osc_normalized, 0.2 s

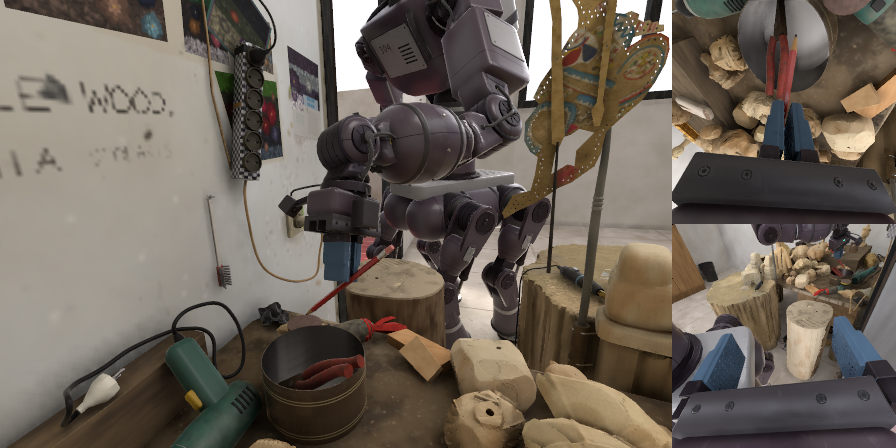R 298 -114 275, 16 99 -7, 98 -15 10, 94. L 707 582 160, 25 31 -92, -88 -32 -35, 6. Camera 868 974 342, -36 -89 -26, -92 39 -6

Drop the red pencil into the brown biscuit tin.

[0.000, 0.000, 0.000, 0.000, 0.000, 0.000, -1.00, 0.074, 0.069, -0.010, 0.045, 0.005, -0.016, 1.00]
